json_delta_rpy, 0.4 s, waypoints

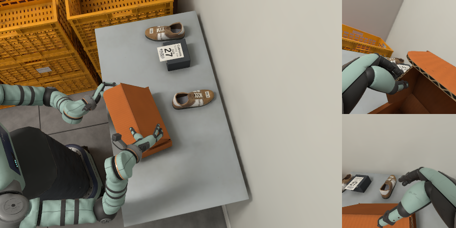R 615 -170 296, 17 76 -63, 94 -32 -13, 81, tips 13 -8 104, 17 87 105, 3 87 105. L 591 53 183, 88 -38 -27, -41 -91 -4, 0, tips 14 -33 104, 19 -45 105, 3 -44 104. Base. Camera 586 -448 1266, 13 28 -95, 90 -44 0

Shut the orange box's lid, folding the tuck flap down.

{"right": {"position": {"x": 14.1, "y": 109.2, "z": -13.2}, "rotation": {"roll": -3.6, "pitch": 16.0, "yaw": 13.0}, "thumb": {"thumb_x": 0.0, "thumb_y": 0.2, "thumb_z": 0.5}, "index": {"index_x": 0.0, "index_y": 0.0, "index_z": -0.5}, "middle": {"middle_x": -0.1, "middle_y": -0.3, "middle_z": 0.0}}, "left": {"position": {"x": 1.3, "y": -1.3, "z": -2.8}, "rotation": {"roll": 0.3, "pitch": 0.7, "yaw": -0.6}, "thumb": {"thumb_x": -0.7, "thumb_y": -15.0, "thumb_z": -6.0}, "index": {"index_x": -2.7, "index_y": 9.7, "index_z": -4.5}, "middle": {"middle_x": 0.4, "middle_y": 4.8, "middle_z": -2.3}}}
